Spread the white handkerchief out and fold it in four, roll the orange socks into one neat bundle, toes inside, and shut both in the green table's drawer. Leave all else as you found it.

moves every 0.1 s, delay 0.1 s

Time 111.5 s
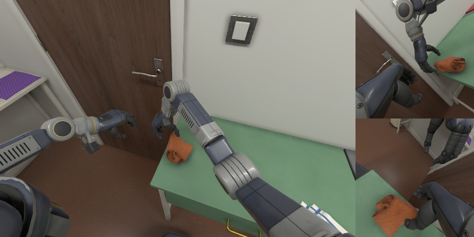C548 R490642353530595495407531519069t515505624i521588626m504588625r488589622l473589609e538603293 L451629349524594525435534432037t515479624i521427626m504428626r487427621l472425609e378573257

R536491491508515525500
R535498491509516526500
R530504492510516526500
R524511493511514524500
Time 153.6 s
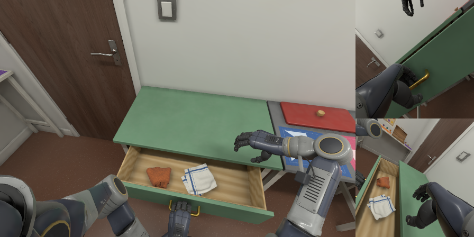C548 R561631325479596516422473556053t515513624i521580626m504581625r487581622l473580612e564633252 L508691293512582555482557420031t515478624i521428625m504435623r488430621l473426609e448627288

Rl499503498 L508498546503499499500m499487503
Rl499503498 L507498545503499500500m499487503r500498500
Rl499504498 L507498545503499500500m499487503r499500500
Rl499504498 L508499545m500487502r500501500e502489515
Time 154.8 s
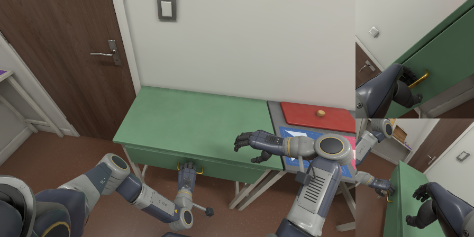C548 R561631325479596516422473556053t515513624i521580626m504581625r487581622l473579612e564633252 L516691334511579561485562423035t515478624i521429625m504426626r488428622l473426609e449619300

Rl499504498 L501498511m500494501
Rl499503498 L500498508
Rl499503498 L500499507
Rl499503498 Lm500492502
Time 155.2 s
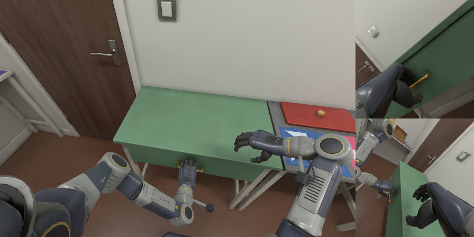C548 R561631325479596516422473556053t515513624i521580626m504581625r487581622l473579612e564633252 L517690337511578561485562423034t515478624i521429625m504429625r488428622l473426609e449618301

Rl499504498
Rl499504498
Rl499504498
Rl499504498 L499499503m500490502
Rl499504498 L499498501
Rl499503498 L498494497m500490502
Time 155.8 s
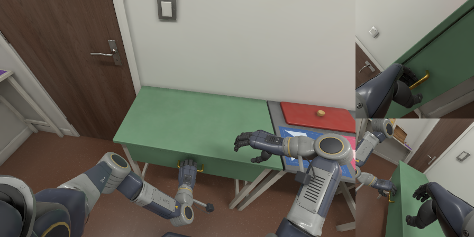C548 R561631325479596516422473556053t515513624i521580626m504581625r487581622l473580612e564633252 L517690337511578561485562423033t515478624i521429625m504430626r488428622l473426609e449618301

Rl499503498 L497489492
Rl499503498 L496483489e494493507
Rl499504498 L496478486499501500500m500502499
Rl499504498 L493472485497504501500m500507498
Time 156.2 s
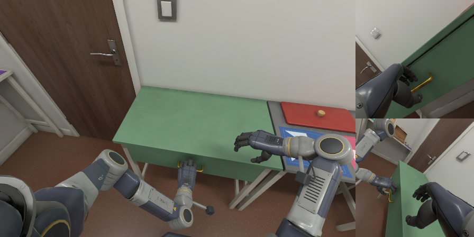C548 R561631325478596516422473556053t515513624i521580626m504581625r487581622l473579612e564633251 L516684333511579561485562423038t515478624i521429625m504420627r488428622l473426609e447617302

Rl499504498 L489467484495508502500m500508498
Rl499504498 L485463483492512503500e471465525
Rl499503498 L483463483490515503500e470456527
Rl499503498 L485471486492513503500e475460520
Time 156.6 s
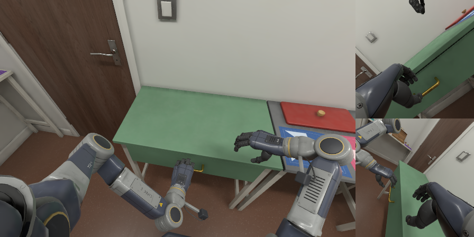C548 R561631325478596516422473556053t515513624i521580626m504581625r487581622l473580612e564633251 L511670325517584551472554420034t515478624i521429625m504428625r488428622l473426609e437606310

Rl499503498 L489480491495509502500e483471512
Rl499504498 L495489495497505501500
Rl499504498
Rl499504498
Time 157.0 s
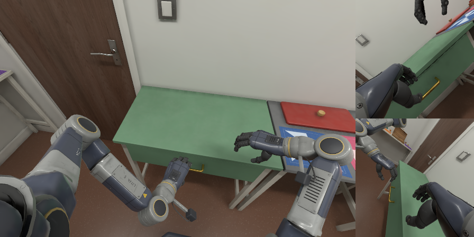C548 R561631325479596516422473556053t515513624i521580626m504581625r487581622l473579612e564633251 L507662321520588542461547421034t515477624i521429625m504429625r488428622l473426609e429593316

Rl499504498
Rl499504498
Rl499503498
Rl499503498
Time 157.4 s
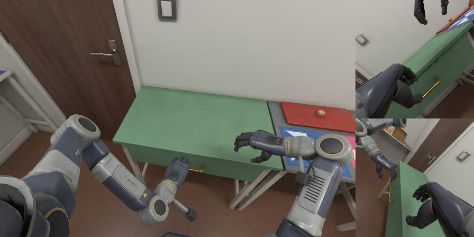C548 R561631325479596516422473556053t515513624i521580626m504581625r487581622l473580612e564633251 L507663321520588542461547421034t515477624i521429625m504429625r488428622l473426609e429593316

Rl499503498
Rl499504498
Rl499504498
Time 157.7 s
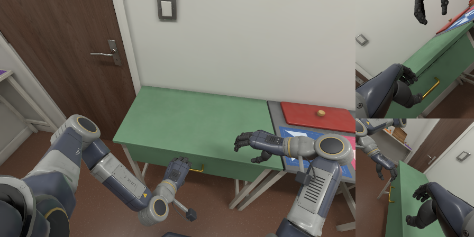C548 R561631325479596516422473556053t515513624i521580626m504581625r487581622l473579612e564633251 L507663321520588542461547421034t515477624i521429625m504429625r488428622l473426609e429593316

Rl499504498
Rl499504498
Rl499503498
Rl499503498
Rl499503498
Rl499504498
Rl499504498
Rl499504498
Rl499504498
Rl499503498
Rl499503498
Rl499503498
Rl499504498
Rl499504498
Rl499504498
Rl499504498
Rl499504498
Rl499503498
Rl499503498
Rl499503498
Rl499504498
Rl499504498
Rl499504498
Rl499504498
Rl499503498
Rl499503498
done
